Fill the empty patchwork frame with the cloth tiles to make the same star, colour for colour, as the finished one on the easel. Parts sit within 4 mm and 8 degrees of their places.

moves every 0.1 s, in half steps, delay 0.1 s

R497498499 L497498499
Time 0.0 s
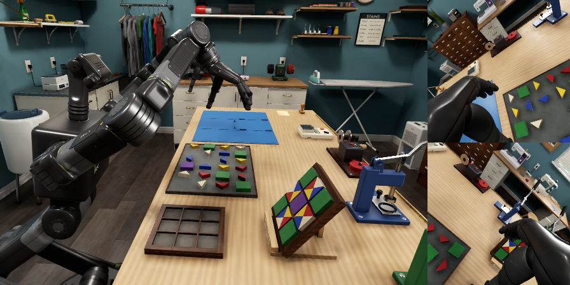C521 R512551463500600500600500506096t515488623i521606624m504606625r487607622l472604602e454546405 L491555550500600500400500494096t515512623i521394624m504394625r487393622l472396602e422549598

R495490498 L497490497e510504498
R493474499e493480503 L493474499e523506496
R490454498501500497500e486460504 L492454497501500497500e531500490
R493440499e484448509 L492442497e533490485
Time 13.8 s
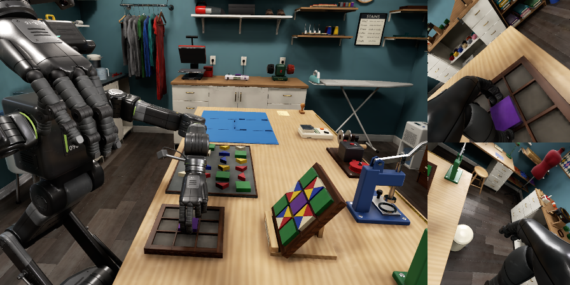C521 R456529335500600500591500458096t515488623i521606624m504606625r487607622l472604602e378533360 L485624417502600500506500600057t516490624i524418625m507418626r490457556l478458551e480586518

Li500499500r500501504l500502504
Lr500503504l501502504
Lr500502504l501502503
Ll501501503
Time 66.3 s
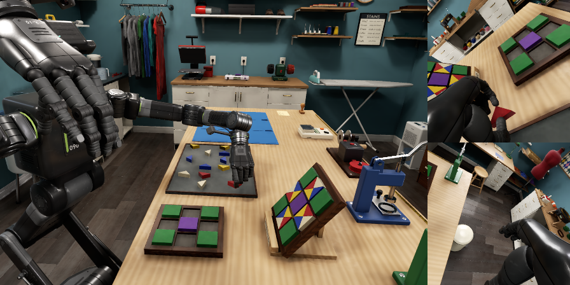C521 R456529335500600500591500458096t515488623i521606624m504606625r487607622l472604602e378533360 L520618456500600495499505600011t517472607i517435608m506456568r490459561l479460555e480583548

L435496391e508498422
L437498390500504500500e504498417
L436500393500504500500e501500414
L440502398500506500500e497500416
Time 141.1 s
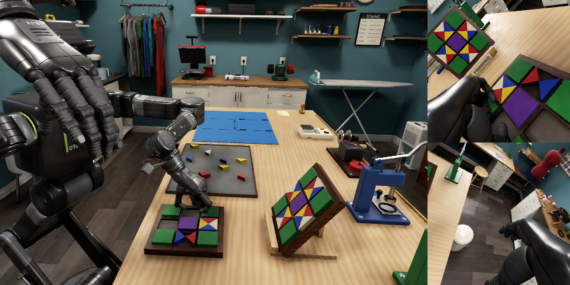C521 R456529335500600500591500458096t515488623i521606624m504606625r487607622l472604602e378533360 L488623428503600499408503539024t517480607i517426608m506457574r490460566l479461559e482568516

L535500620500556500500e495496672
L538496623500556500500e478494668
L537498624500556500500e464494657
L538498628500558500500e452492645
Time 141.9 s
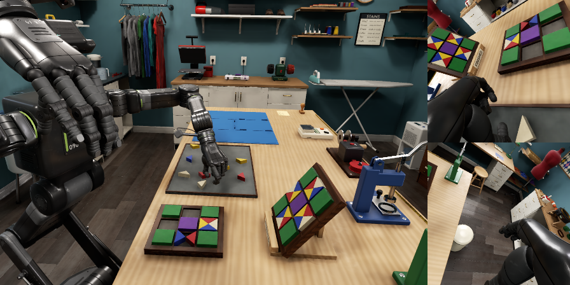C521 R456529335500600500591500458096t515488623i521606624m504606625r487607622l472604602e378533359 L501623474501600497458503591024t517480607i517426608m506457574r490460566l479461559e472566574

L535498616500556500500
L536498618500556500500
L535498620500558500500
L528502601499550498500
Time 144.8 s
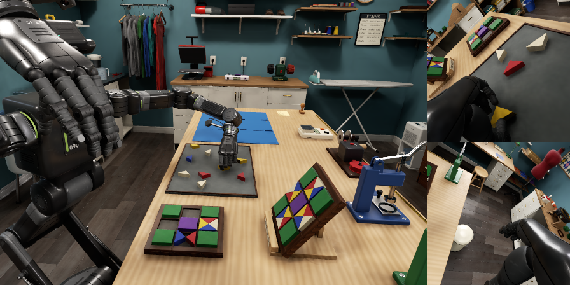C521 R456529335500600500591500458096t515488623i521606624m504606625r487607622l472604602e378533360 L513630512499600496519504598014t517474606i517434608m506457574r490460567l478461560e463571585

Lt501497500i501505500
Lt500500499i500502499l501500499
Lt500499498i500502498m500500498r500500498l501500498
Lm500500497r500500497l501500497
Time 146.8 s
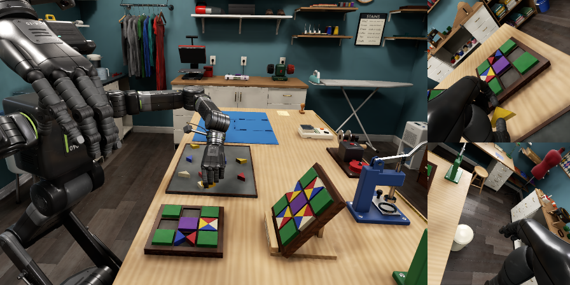C521 R456529335500600500591500458096t515488623i521606624m504606625r487607622l472604602e378533360 L497618453499600496512504599012t517473607i518437608m506456568r490459561l478460555e481565553

L460498364499494498500e510488377
L459498367499494498500e501486372
L461498371497494499500e492488376
L462504379e485496379
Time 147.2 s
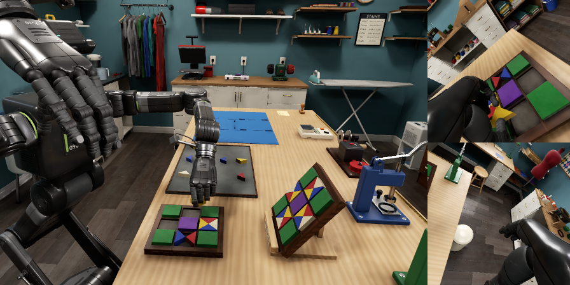C521 R456529335500600500591500458096t515488623i521606624m504606625r487607622l472604602e378533359 L489618427500600496508504600012t517473607i518437608m506456568r490459561l478460555e483563529

L474514409497496499500e484506406
L482522442e487516438
L492522477
hold
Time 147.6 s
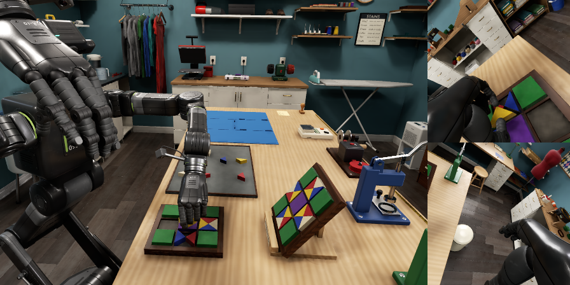C521 R456530335500600500591500458096t515488623i521606624m504606625r487607622l472604602e378533359 L484621407500600496506504600012t517473607i518437608m506456568r490459561l478460555e480564511

hold
L500498504500500500500
L499498503
hold
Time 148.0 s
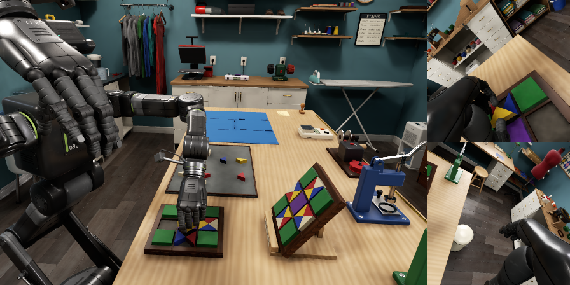C521 R456529335500600500591500458096t515488623i521606624m504606625r487607622l472604602e378533360 L484622406500600495506505600012t517473607i518437608m506456568r490459561l478460555e480565510

L499500503
L499506503501498502500
L500512504
L499516503501498502500
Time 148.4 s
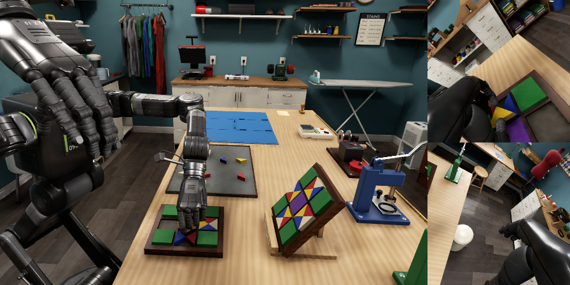C521 R456529335500600500591500458096t515488623i521606624m504606625r487607622l472604602e378533360 L484623406499600496505504600012t517473607i518437608m506456568r490459561l478460555e480565510

L500514500
L498508496
L498504495t501499499i500502500
L498502496
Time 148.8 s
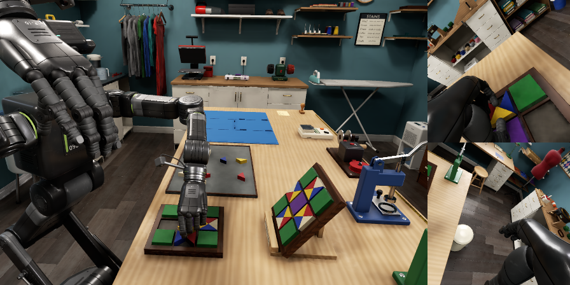C521 R456529335500600500591500458096t515488623i521606624m504606625r487607622l472604602e378533360 L484626406499600496504504600012t517473607i518437608m506456568r490459561l478460555e480567509

L500502500
L499504503t500498499i500503499
L498504505
L499502507
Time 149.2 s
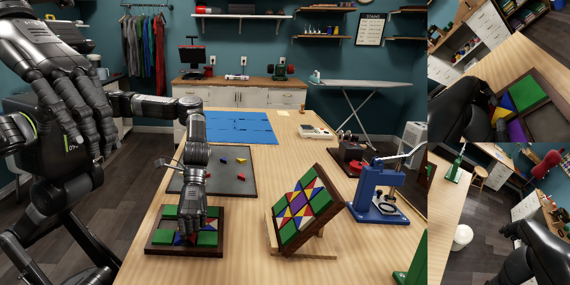C521 R456529335500600500591500458096t515488623i521606624m504606625r487607622l472604602e378533360 L484627405499600496505504600012t518473606i518436608m506456568r490459561l478460555e480567508

Lt500499499i500502499
Lt500501500i500501500
Li500499500
Lt500502500i500498500
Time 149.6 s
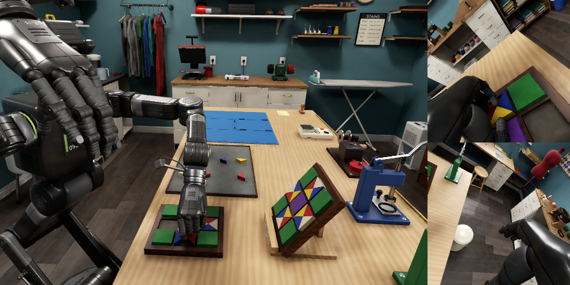C521 R456529335500600500591500458096t515488623i521606624m504606625r487607622l472604602e378533360 L484627406499600496505504600012t517473606i517436609m506456568r490459561l478460555e480568508

Lt500502500i500495500m500500501r500500501l500500501
Lt499500500i500497499m500501504r500500502l500501502
Lt500499500m500501505l501501503
Lm500500504r500500502
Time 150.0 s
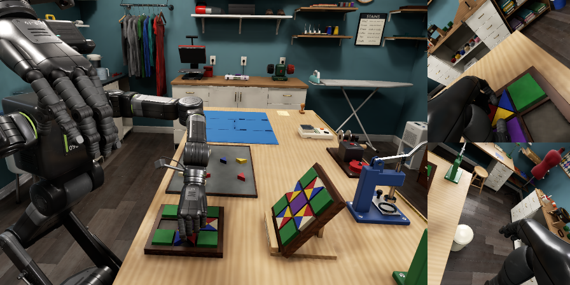C521 R456529335500600500591500458096t515488623i521606624m504606625r487607622l472604602e378533360 L484627406499600496505504600015t517475606i517432608m506456570r490459562l478460556e480568508

Lr500500502l500500502
Lm500500501r500500502
Ll500500501
Lr500501501
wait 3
L498498505
L498496505
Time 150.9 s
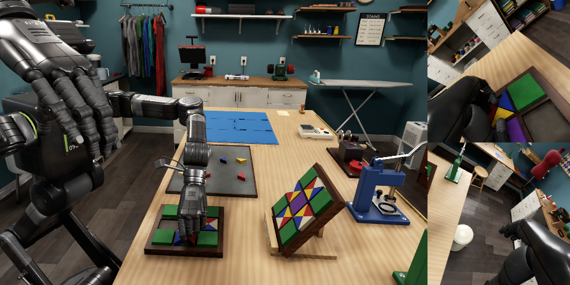C521 R456529335500600500591500458096t515488623i521606624m504606625r487607622l472604602e378533360 L484627406499600496505504600014t517474606i518432608m506457574r490460566l479461559e480568508

hold
hold
hold
L501484513500496500500t499503500i499497500
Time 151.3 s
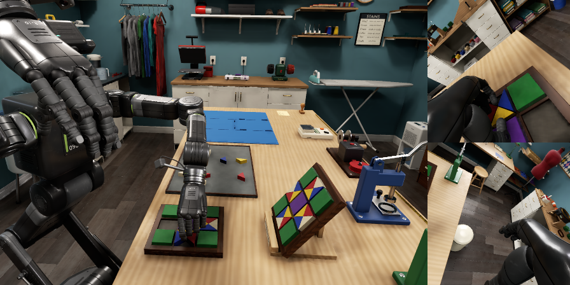C521 R456529335500600500591500458096t515488623i521606624m504606625r487607622l472604602e378533360 L483627406499600496505504600014t517474606i518432608m506457574r490460566l479461559e480567509

L502470528500492500500t499507500i499494500
L505470564500482500500e513458562
L507484598500474500500e515452590
L510494627500466500500t500501500e512454618
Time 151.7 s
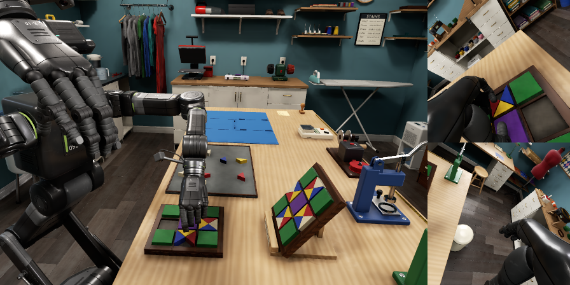C521 R456530335500600500591500458096t515488623i521606624m504606625r487607622l472604602e378533360 L484623413499600496497504600023t516480606i517427608m506457574r490460566l479461559e481563514

L509496636500462500500
L511498640500460500500
L512498637500460500500
L512500637500460500500
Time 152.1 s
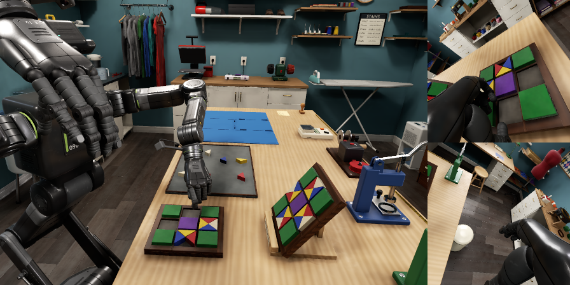C521 R456529335500600500591500458096t515488623i521606624m504606625r487607622l472604602e378533360 L486623438501600495473505596024t517480606i516426608m506457574r490460566l479461559e482556537

L510498638500460500500e469502626
L511498640502460499500e460504624
L510498638503462501500e451508619
L513498639503460501500e441514617
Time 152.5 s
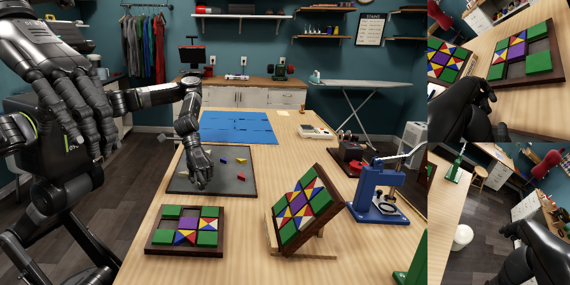C521 R456529335500600500591500458096t515488623i521606624m504606625r487607622l472604602e378533360 L488623464502600495449505586024t517480606i516426608m506457574r490460566l479461559e477557562

L513500639501460502500e429520616
L512498637502460499500e421524611
L510498638502462499500e411524604
L510500638502462499500
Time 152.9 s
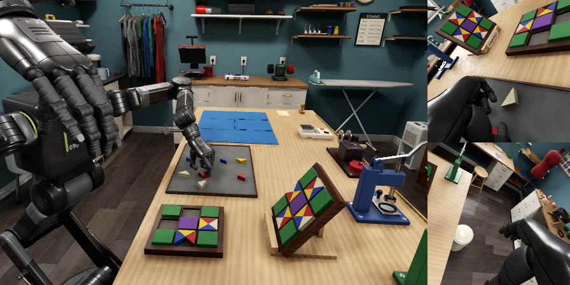C521 R456529335500600500591500458096t515488623i521606624m504606625r487607622l472604602e378532360 L491622490503600496428505570024t517480606i516426608m506457574r490460566l479461559e464561584

L512498637500460500500
L511498636503460501500
L511498636503460501500
L509498636502462499500
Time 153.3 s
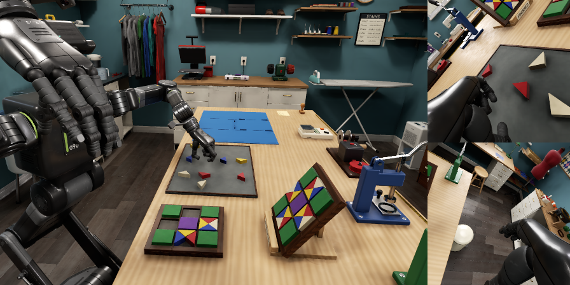C521 R456529335500600500591500458096t515488623i521606624m504606625r487607622l472604602e378533360 L493622516504600497413505549024t517480606i516426608m506457574r490460566l479461559e444567602

L511498636500462500500
L511500631500462500500e397534529
L512500622503464501500
L507508593502472499500
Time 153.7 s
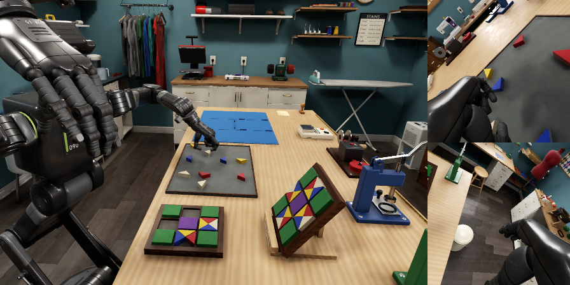C521 R456529335500600500591500458096t515488623i521606624m504606625r487607622l472604602e378533360 L495623542504600498403505525024t517480606i516426608m506457574r490460566l479461559e422573611

L506516561502482499500
L502514530
hold
hold
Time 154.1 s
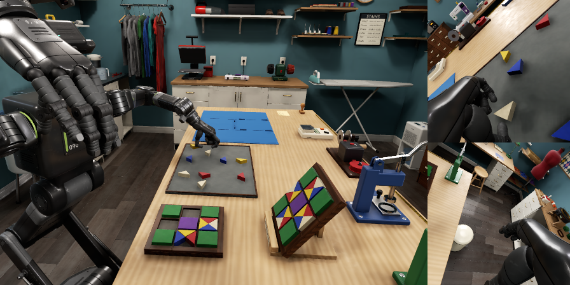C521 R456529336500600500591500458096t515488623i521606624m504606625r487607622l472604602e378533360 L496625553505600499401505515024t517480606i516426608m506457574r490460566l479461559e413575612

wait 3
L500500496
L502500495
hold
hold
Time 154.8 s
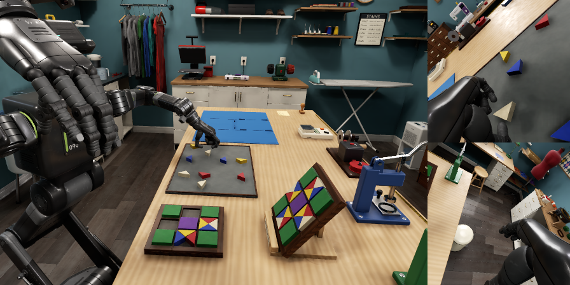C521 R456529336500600500591500458096t515488623i521606624m504606625r487607622l472604602e378533360 L496625553505600500401505515024t517480606i516426608m506457574r490460566l479461559e413575612

hold
L500506500
L500514500
L500520500
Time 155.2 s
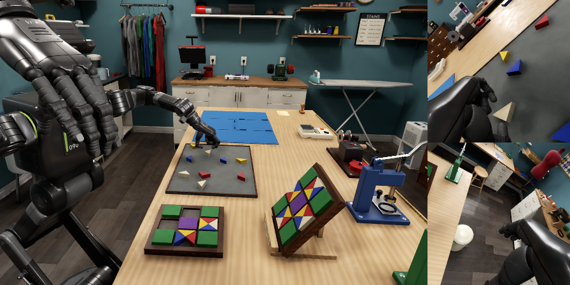C521 R456529335500600500591500458096t515488623i521606624m504606625r487607622l472604602e378533360 L496626552505600499401505515024t517480606i516426608m506457574r490460566l479461559e413575612

L499520498t500498500i500502500
L499516498
L500510500t500499500i500502500
Lt501496500i501505500
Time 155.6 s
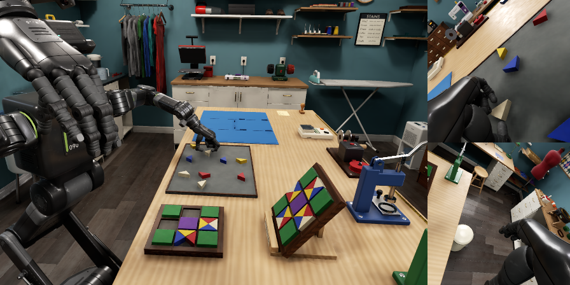C521 R456529335500600500591500458096t515488623i521606624m504606625r487607622l472604602e378533360 L496630552505600500401505515021t517479606i517428608m506457574r490460566l479461559e414575612

L502500499
Lt500496500i500505500
Lt500497500i500505500
Li500505500
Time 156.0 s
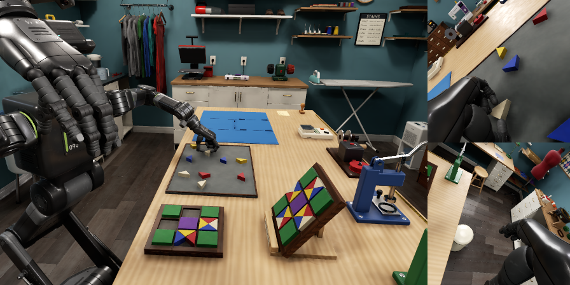C521 R456529335500600500591500458096t515488623i521606624m504606625r487607622l472604602e378533360 L496630552505600500401505515014t517475606i517434608m506457574r490460566l479461559e414575612

Lt500498500i500505500
Lt500499500i500501500
Lt500499499i500502499m500500499r500500499l500500499
Lm500500497r500500498l500500498
Lt500498499i501504498r500500497l501500497
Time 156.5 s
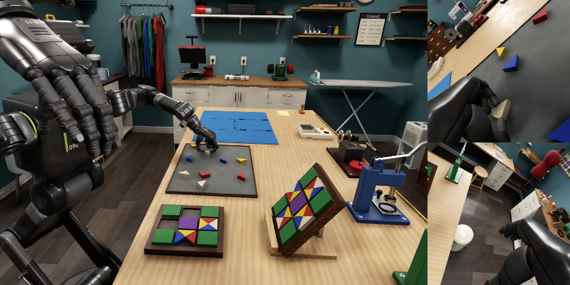C521 R456529335500600500591500458096t515488623i521606624m504606625r487607622l472604602e378533360 L496630552505600500401505515011t517473607i518436608m506457574r490460565l478461559e414575612

L500496500m500500497
L499490498
L498474496m500500498r500499498l500499498
L498456490500502500500e500506500
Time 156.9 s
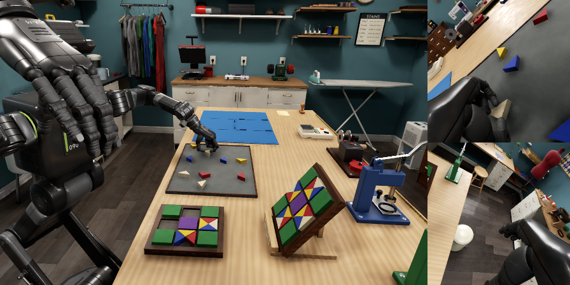C521 R456529335500600500591500458096t515488623i521606624m504606625r487607622l472604602e378533360 L496629552505600500401505515011t518473607i518436608m506457570r490460563l479461556e414575612

L496446458500510500500e526500495
L493446422500522500500e552492489
L491460388501532502500
L489476373501536502500
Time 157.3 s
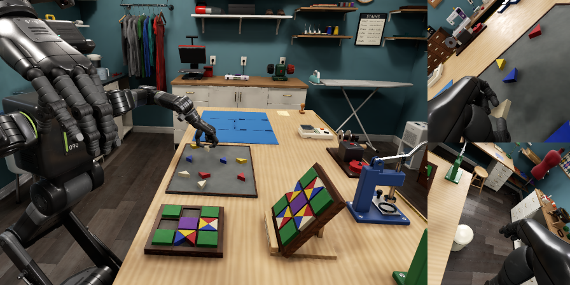C521 R455529336500600500591500458096t515488623i521606624m504606625r487607622l472604602e378533360 L496621545505600499402505521011t518473607i518436608m506457569r490459561l479460555e418574611

L488490363500536500500
L488496363498536501500
L486500363498538501500
L487498365498538501500
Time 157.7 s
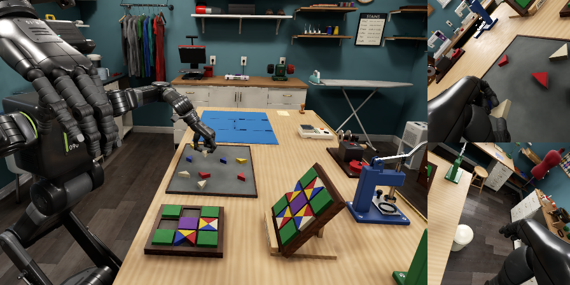C521 R456529335500600500591500458096t515488623i521606624m504606625r487607622l472604602e378533360 L494618521504600499410504543011t518473607i518436608m506457569r490459561l479460555e438568605

L487498365500538500500e608462418
L486498363500536500500e605460406
L487498365499536498500e593464396
L487500365497538499500e582472395
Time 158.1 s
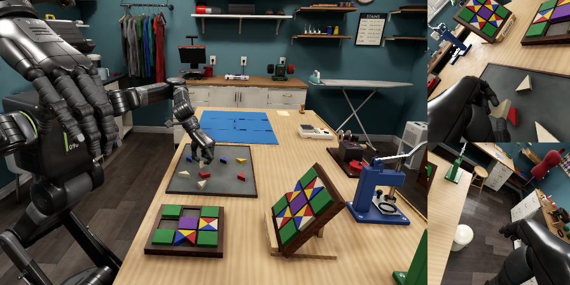C521 R456529335500600500591500458096t515488623i521606624m504606625r487607622l472604602e378532360 L492618495503600498423504564011t518473607i518436608m506457569r490459561l479460555e459561590

L487496365497538499500
L487498365498538501500
L485498366500536500500
L487498365500538500500e546486378
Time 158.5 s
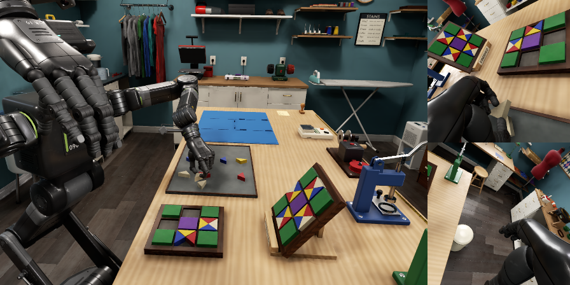C521 R456529335500600500591500458096t515488623i521606624m504606625r487607622l472604602e378533360 L489618469503600497441504581011t518473607i518436608m506457569r490459561l479460555e474556569

L485498366497538499500e535490374
L488496367497538499500
L486496368497536499500
L489496369497536499500
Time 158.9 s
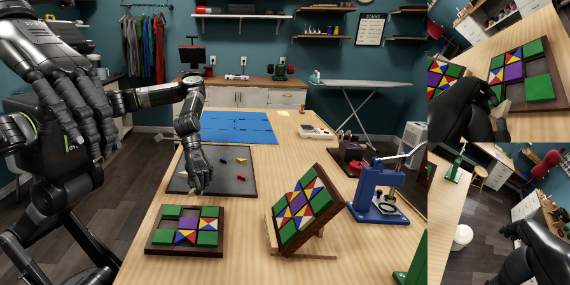C521 R456530335500600500591500458096t515488623i521606624m504606625r487607622l472604602e378533360 L487618443501600497463504593011t518473607i518436608m506457569r490459561l479460555e481554545

L489498369498536501500
L490498371500536500500e491524370
L488500372499536498500
L490502381497534499500
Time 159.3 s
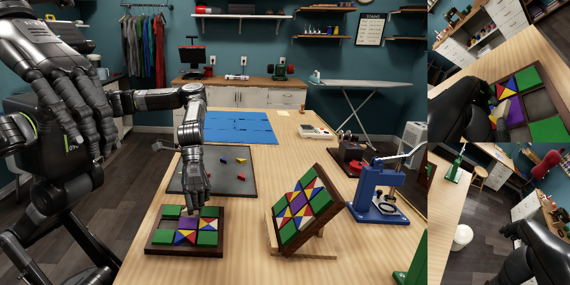C521 R456529335500600500591500458096t515488623i521606624m504606625r487607622l472604602e378533360 L485618417500600497486503599011t518473607i518436608m506457569r490459561l479460555e482558521

L492516414497526499500
L497524449497516499500
L500520480
hold
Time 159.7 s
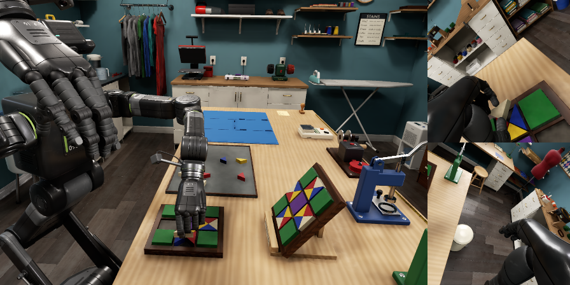C521 R456530335500600500591500458096t515488623i521606624m504606625r487607622l472604602e378533359 L483621399500600496504504600011t518473607i518436608m506457569r490459561l479460555e478566502

hold
hold
hold
hold
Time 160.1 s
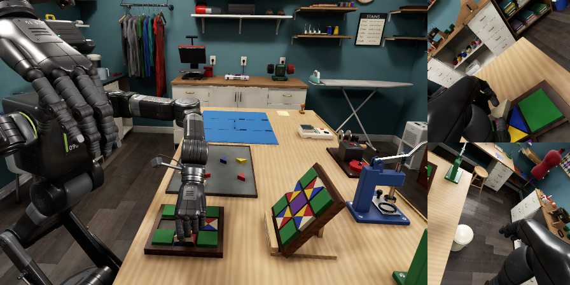C521 R456529335500600500591500458096t515488623i521606624m504606625r487607622l472604602e378533360 L483622398500600495505505600011t518473607i518436608m506457569r490459561l479460555e477567501

hold
L499498507
hold
hold
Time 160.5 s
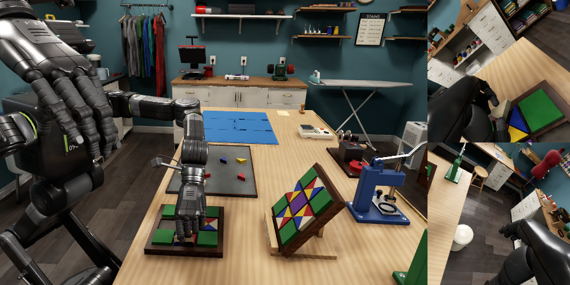C521 R456529335500600500591500458096t515488623i521606624m504606625r487607622l472604602e378533360 L483622398500600495505505600011t518473607i518436608m506457569r490459561l479460555e478567501

hold
hold
L498502501503504501500
L500508500505508502500
L498514501
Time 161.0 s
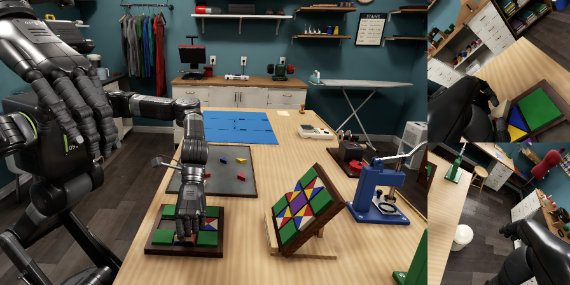C521 R456529335500600500591500458096t515488623i521606624m504606625r487607622l472604602e378533360 L483622398500600496505504600011t518473607i518436608m506457569r490459561l479460555e478567501

L499514503
L499510507
L500506513
L500504513
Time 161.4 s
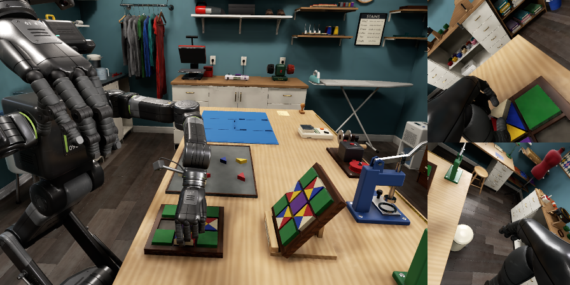C521 R456530335500600500591500458096t515488623i521606624m504606625r487607622l472604602e378533360 L483625398499600498508502600011t518473607i518436608m506457569r490459561l479460555e477569500

L499504507
L499504503
L499506503
L501504502
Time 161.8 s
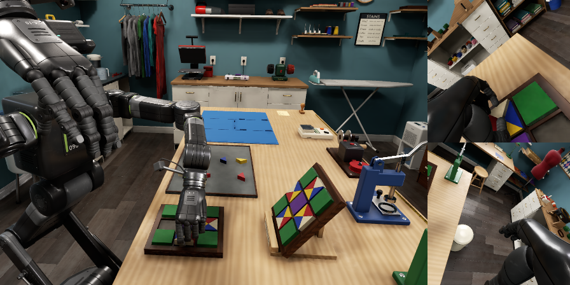C521 R456529335500600500591500458096t515488623i521606624m504606625r487607622l472604602e378533360 L483626399499600498508502600011t518473607i518436608m506457569r490459561l479460555e477570501

L500500500i500503499
Lt500499500i500501500
Lt500501500i500499500
Lt500502500
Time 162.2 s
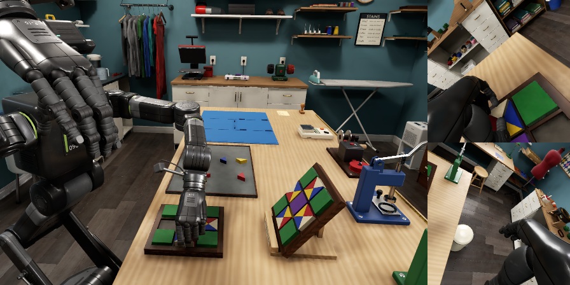C521 R456529335500600500591500458096t515488623i521606624m504606625r487607622l472604602e378533360 L483627399499600498508502600011t518473607i518436608m506457569r490459561l479460555e477570501

Lt500503500i500498500
Lt500501500i500496500m500500502r500500502l500500502
Lt500499500m500500504
Lm500500504r500501503
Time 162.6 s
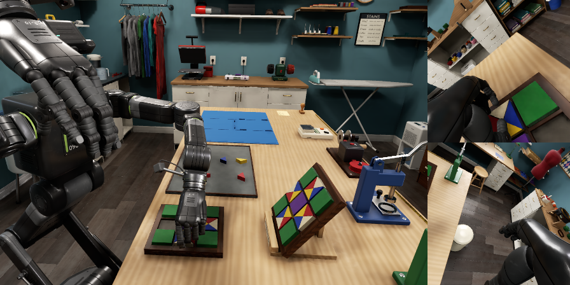C521 R456529335500600500591500458096t515488623i521606624m504606625r487607622l472604602e378533360 L483627399499600498508502600014t518475607i518434608m506457569r490459561l479460555e477570501

Lm500500503r500500502l500500502
Lr500500502
Lr500500502
Ll500501501
L500490509t499506500i499495499
